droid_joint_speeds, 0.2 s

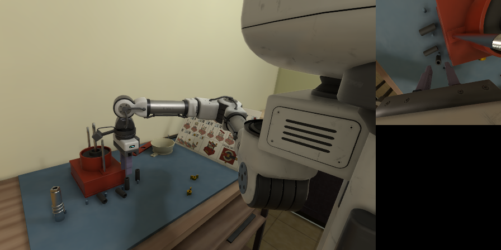R joints 48 98 -86 112 -81 91 -19, 692 68 999, 0 0 -100, 99 -12 0, 32. Torso joints 678. Base. Camera 140 353 1362, 65 -69 -30, -71 -70 7

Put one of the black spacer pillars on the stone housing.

[0.00, -0.10, -0.15, 0.04, -0.15, -0.11, 0.01, 0.71, 0.000, 0.000, 0.000, 0.00]
